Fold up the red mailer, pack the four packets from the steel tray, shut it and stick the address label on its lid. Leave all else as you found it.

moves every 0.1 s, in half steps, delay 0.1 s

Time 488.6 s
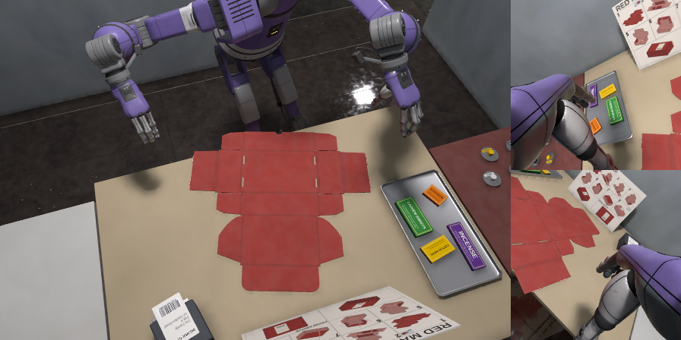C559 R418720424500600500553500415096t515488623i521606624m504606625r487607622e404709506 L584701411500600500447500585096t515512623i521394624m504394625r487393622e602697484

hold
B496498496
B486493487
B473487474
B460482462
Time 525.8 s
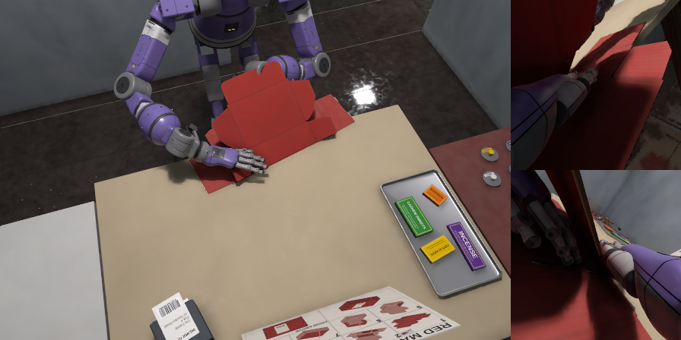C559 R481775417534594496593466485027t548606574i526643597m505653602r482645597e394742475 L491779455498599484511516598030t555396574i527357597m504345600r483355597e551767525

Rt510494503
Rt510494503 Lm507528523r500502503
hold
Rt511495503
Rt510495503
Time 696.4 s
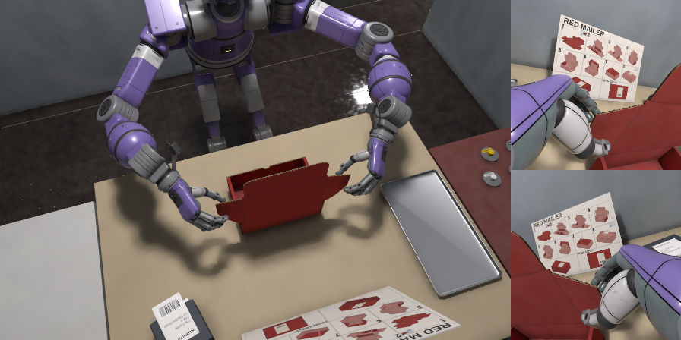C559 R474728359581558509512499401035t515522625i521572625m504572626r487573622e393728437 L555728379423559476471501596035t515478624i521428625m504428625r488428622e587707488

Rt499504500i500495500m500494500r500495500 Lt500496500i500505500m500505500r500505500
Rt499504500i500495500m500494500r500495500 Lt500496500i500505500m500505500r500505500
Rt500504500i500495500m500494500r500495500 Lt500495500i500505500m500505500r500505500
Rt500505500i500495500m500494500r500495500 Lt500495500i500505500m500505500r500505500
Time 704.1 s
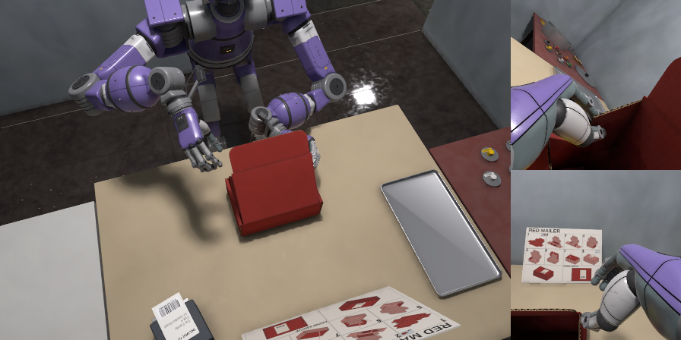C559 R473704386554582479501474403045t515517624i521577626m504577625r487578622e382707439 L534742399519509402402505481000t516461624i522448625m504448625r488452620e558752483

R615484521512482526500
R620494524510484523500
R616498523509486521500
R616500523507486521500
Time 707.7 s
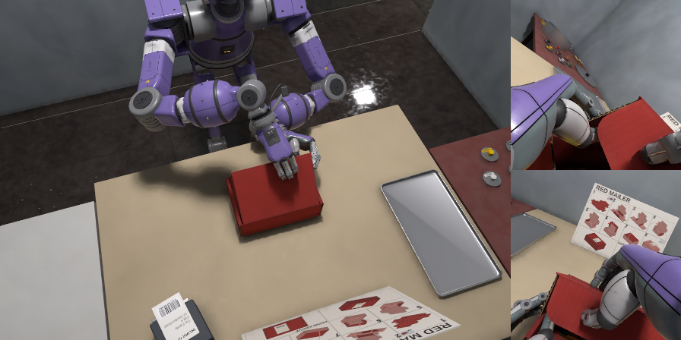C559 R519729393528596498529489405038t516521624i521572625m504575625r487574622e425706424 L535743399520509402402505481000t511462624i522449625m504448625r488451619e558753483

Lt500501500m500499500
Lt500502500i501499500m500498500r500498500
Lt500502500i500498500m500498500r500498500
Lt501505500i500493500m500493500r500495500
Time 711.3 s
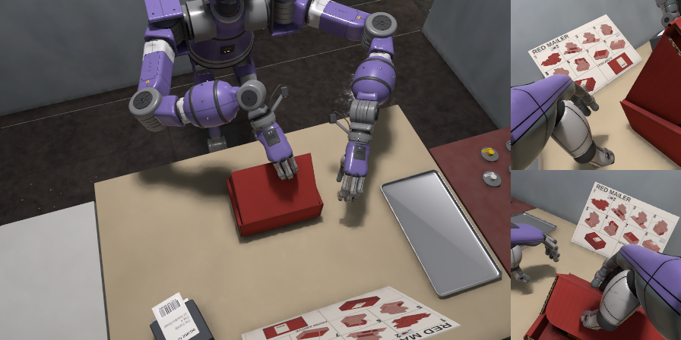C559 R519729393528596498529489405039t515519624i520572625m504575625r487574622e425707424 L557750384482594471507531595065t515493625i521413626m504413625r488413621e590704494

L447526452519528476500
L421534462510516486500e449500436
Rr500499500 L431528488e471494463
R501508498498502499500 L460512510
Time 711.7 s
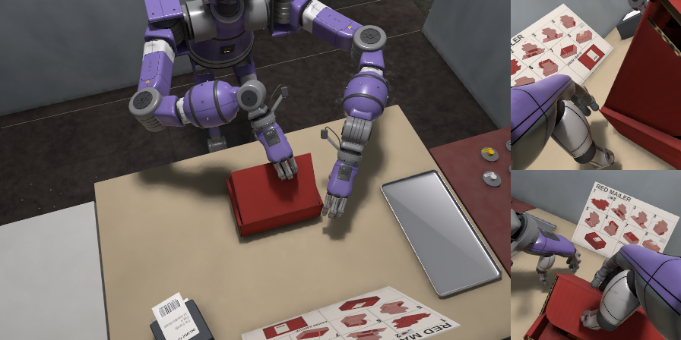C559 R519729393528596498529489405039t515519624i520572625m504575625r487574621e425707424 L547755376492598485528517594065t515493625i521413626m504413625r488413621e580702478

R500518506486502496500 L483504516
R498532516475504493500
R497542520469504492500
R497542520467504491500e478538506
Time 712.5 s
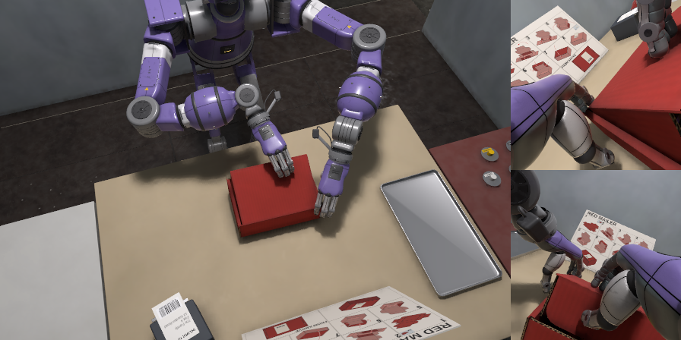C559 R518740399537586465524455414039t515520624i520572625m504575625r487575621e419717426 L543756378492598484528518594065t515493624i521412626m504413625r488413621e579701477

R497524512493500496500t500501500m500499500
R497508510512500503500t500500499i500501500m500501500r500501500 Li500502500
R497500510521500506500t500500499i500502500 L500500500
R497500512523500506500t500499500i500502500m500501500r500501500 Li500501500
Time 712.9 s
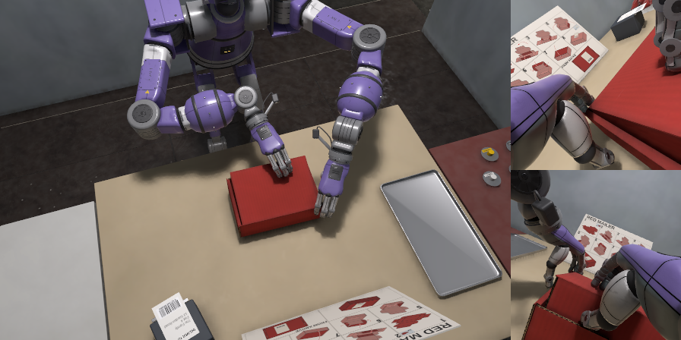C559 R517743401537585463524452415041t516519624i520573625m504578625r487577622e418721427 L543756378492598484528518594065t515493624i521413626m504413625r488413621e580701477

R496506514525500507500t500497500i500503500m500501499r500501500
R496510514527500507500t500493500i500506500m500504499r500504500 Li500499500
R496516515527500507500t500488500i500512500m500510499r500509500
R496516515525500507500t500488500i500512500m500513500r500511499e504494499
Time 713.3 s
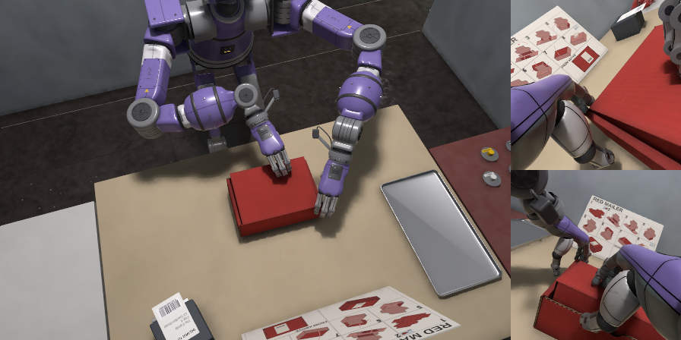C559 R516745404533592479526469408051t515515624i521578625m504582625r487583622e419719427 L543756378492598484528518594065t515493625i521414626m504413625r488413621e580701477

R497512510517500505500r500509499e502492499
Ri500504500m500502500r500506499
Rm500498501r500503500
Rm500497501r500498501
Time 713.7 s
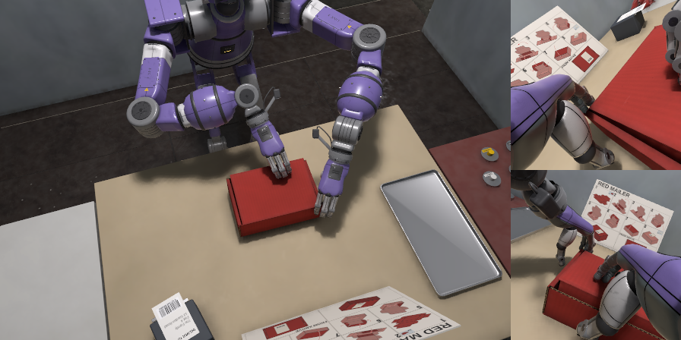C559 R515746406531594488527479406071t515505624i521589625m504593624r487594621e419718426 L543756378492598484528518594065t515493625i521413626m504413625r488413621e579701477

R500504500m500496501r500496501
R499510502504500501500t500500501
R499518502508500502500m499496501r500498500
R499522502510500503500m499495500r500498500
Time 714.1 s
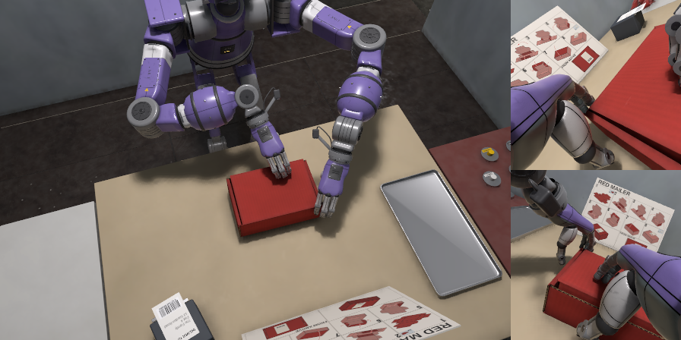C559 R515747407530595489527480406072t515504624i521589625m504592625r488592622e419718426 L543756378492598484528518594065t515493625i521413626m504413625r488413621e579701477

R499522504510500503500r500498500
hold
R499506502504500501500m500496500
hold
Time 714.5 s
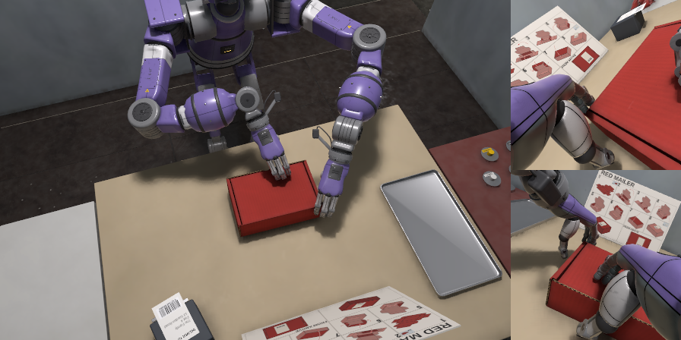C559 R515750407529595493527485405071t515504625i521589625m504591625r488591621e419719427 L543756378492598484528518594065t515493625i521413626m504413625r488413621e579701477

hold
R500484500 L509476498
R500460500m500495500 L518452496
R496440499m500499500 L523440498
R488440497m500502500e491464494 L522444504
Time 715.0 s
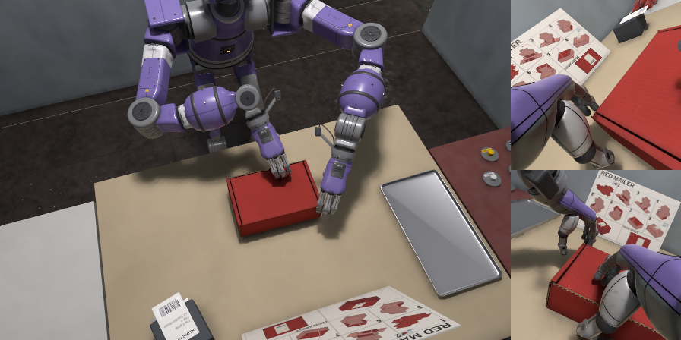C559 R515746407529596494527486405069t515504625i521589625m504587625r488590622e420717426 L545751378492598484528518594065t515493625i521413626m504413625r488413621e580699478

R462446488501494498500e456468501 L524444517501500502500
R433452480501490496500m500502500e423474510 L528446534503500505500
R408460473501486496500 L528452551503500505500
R398470470501484496500 L526464559503500505500
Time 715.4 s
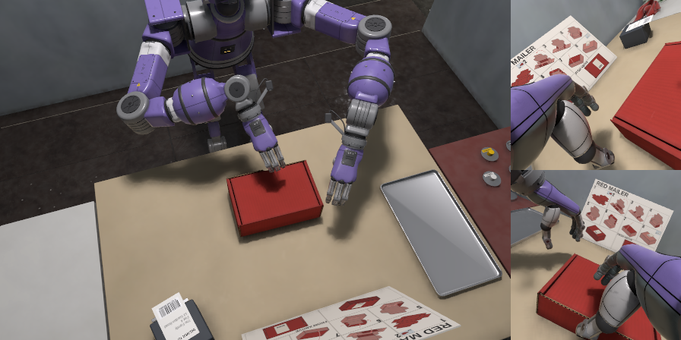C559 R508735405530595495530486406070t515504625i521589625m504589625r488590622e412711426 L550740381490598485527518595065t515493625i521413626m504413625r488413621e583695482

R394476469499482496500 L525468561502500507500
R392478469499482496500 L525468561502500507500e532490558
R392478469501482496500 L525468563502500507500
R391476466501484496500 L525468563502500507500
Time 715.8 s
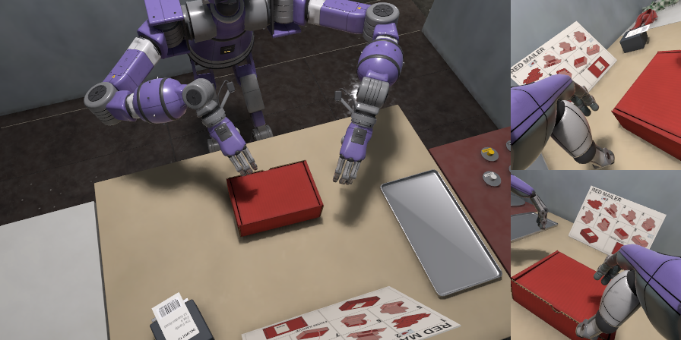C559 R487730399533594499541485410070t515504625i521589625m504589625r488590622e389710435 L555733394486598486527517595065t515493625i521413626m504413625r488413621e590693494

R393478467501484496500 L525472561504500507500
R394478469501482496500 L526468559502500507500
R392478469501482496500 L525468561502498507500
R398478470499484496500 L524468558502500507500
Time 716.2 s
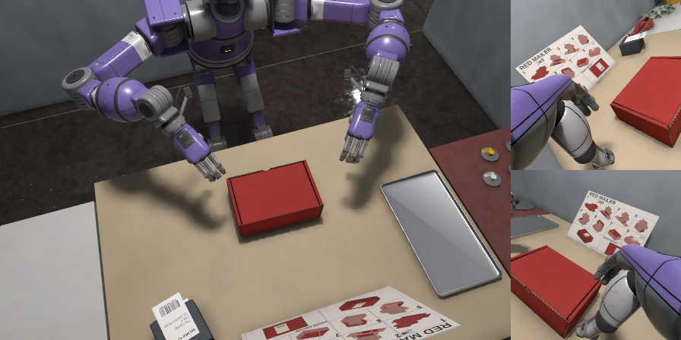C559 R464725392536593504551484416070t515504625i521589625m504589625r488590622e372707447 L560726406482597487525518595065t515493625i521413626m504413625r488413621e595693507

R437486481501490496500 L515482537
R475494491501496498500
L500500500502500501500
L501500498
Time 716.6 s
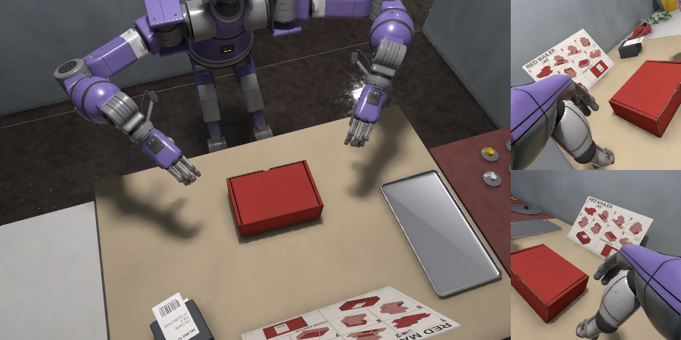C559 R450721388538592507557482420070t515504625i521589625m504589625r488590622e367706453 L563722415479597487525518595065t515493625i521413626m504413625r488413621e597693514

hold
hold
R486508459487504494500t500504500i500493501m500494500r500494500e497502503 L511508534503500495500t500495500i500504500m500505500r500505500
R471516417472508488500t500509500i500487501m500489500r500489500e497510505 L522514570508498488500
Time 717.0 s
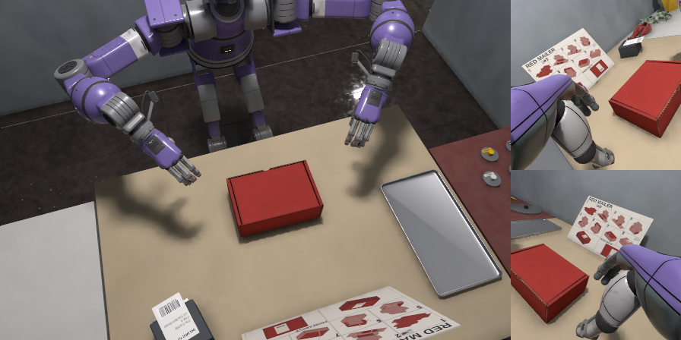C559 R451722388538592507557482420070t515504625i521589625m504589625r488590622e367706453 L563722415479597488525517595065t515493625i521413626m504413625r488413621e597693514

R459522398465510484500t500510500i500487500m500488500r500488500e499518502 L529518591508498486500i500504500m500505500r500505500
R461522398465510484500t500510500i500489500m500488500r500488500e505522497 L528516588508500486500t500496500i500505500m500505500r500505500
R464522397465510484500t500509500i500492500m500488500r500488500 L528518586510500486500t500496500i500505500m500505500r500505500
R464522395463510484500t500510500m500495500r500495500 L528518588510498484500t500496500i500505500m500505500r500505500
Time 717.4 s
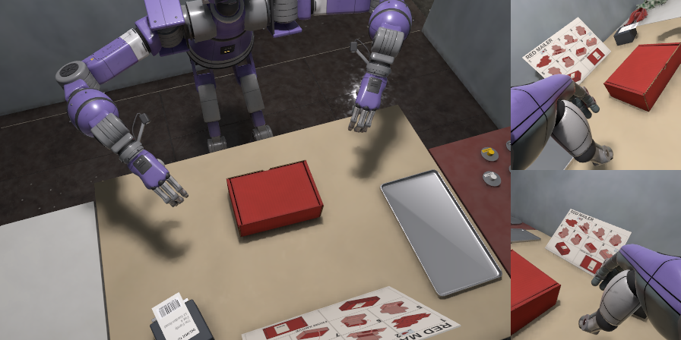C559 R444725369546587485550460423046t515514625i521575626m504576625r488576622e367709453 L568725431488599492525511596054t515488625i521418626m504419625r488419621e598696528

R462522394462510486500t500510500i500495500m500495500r500495500 L528518588510498484500t500496500i500505500m500505500r500505500
R463524401466510487500t500505499i500494499m500497499 L527516584510500486500t500496500i500505500m500505500r500505500
R477516438479508492500i500497500m500498500 L517510550t500496500i500505500m500505500r500505500
R492508475t500504499i500497499m500499500 L507506519503500497500t500496500i500506500m500505500r500505500
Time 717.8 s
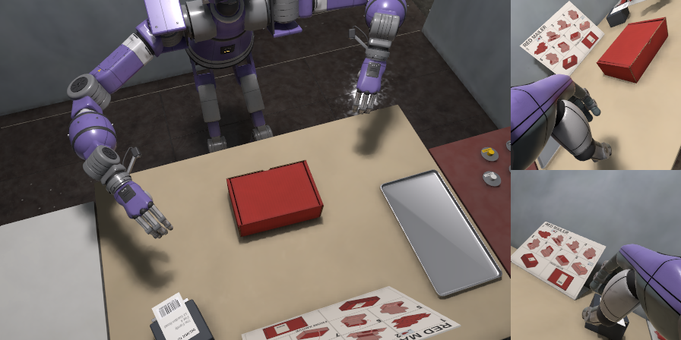C559 R437729347554575462540438433028t516525625i520567626m504568625r488568622e374719448 L574728449499600499525502597043t515483625i521425626m504426625r488425621e597699543

R499500496496502499500t500511498i500495499m500498500 Lt500495500i500506500m500505500r500505500
Rt500499500i501500500m500499500 L498500499t500495500i500506500m500505500r500505500
Rt499498501i501503501 Lt499495500i500506500m500505500r500505500
Rm500501500 Lt499495500i500506500m500505500r500505500
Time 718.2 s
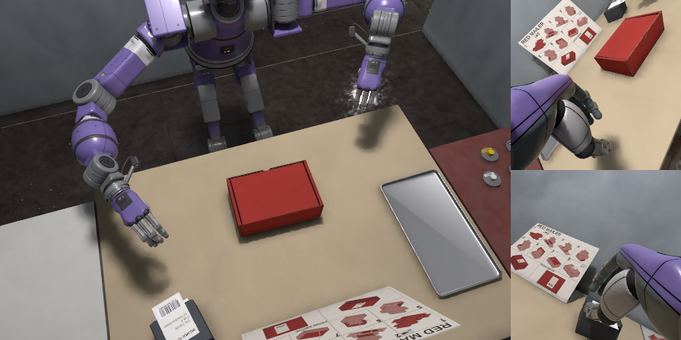C559 R436730344554573458538434435018t516532623i521563625m504566625r488567622e375721447 L575729452500600500525500597031t516478625i521432626m504432625r488432621e597700545

Ri500502500 Lt500495500i500506500m500505500r500505500
Lt500495500i500506500m500506500r500505500
Lt500494500i500506500m500506500r500505500
Re494482498 Lt500495500i500506500m500506500r500505500
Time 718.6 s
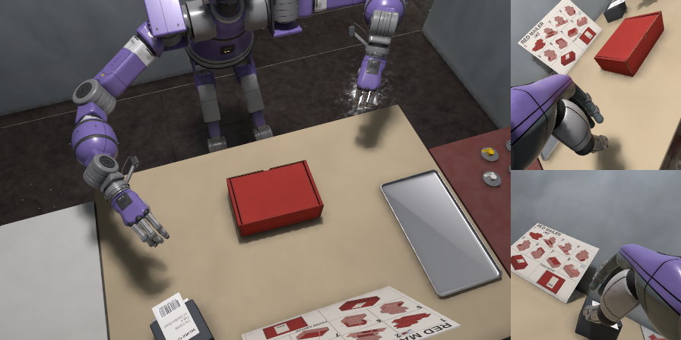C559 R436730344554573458538434435025t515527625i521567625m504567625r488567622e375721447 L575729452500600500525500597018t515472625i521439626m504439626r488438622e597700545

Re489470501 Lt500494500i500506500m500506500r500505500
Re490468499 Lt500494500i500507500m500506500r500505500
Re495474497 Lt500494500m500505500r500505500
Re494472498 Lt500494499r500505500
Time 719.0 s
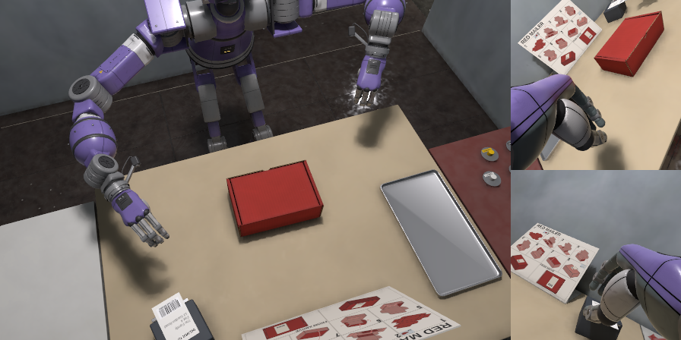C559 R436730344554573458538434435025t515527625i521567625m504567625r488567622e374717447 L575729452500600500525500597003t515465625i521447626m504446626r488444622e597700545

Re497474497 Lt500494500
Re496474499 Lt500497499i500502499m500501499
Lt501490496i499506497m500503498
Lt501489496i499507497
